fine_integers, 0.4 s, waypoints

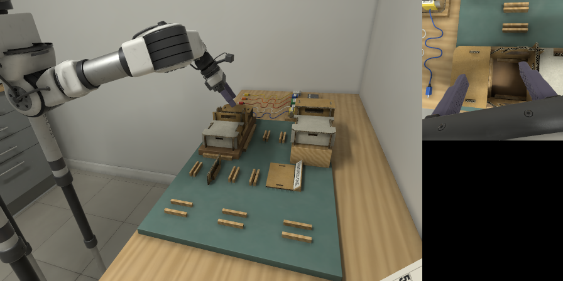R 761 270 148, 55 -7 -84, -13 -99 -1, 77. Base. Camera 642 -668 481, 3 88 -47, 100 -6 -7
76119,27030,14765,29708,-2039,8913,7720,0,0,0

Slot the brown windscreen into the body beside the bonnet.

72793,17515,14663,30779,4775,8346,2581,6,15,2
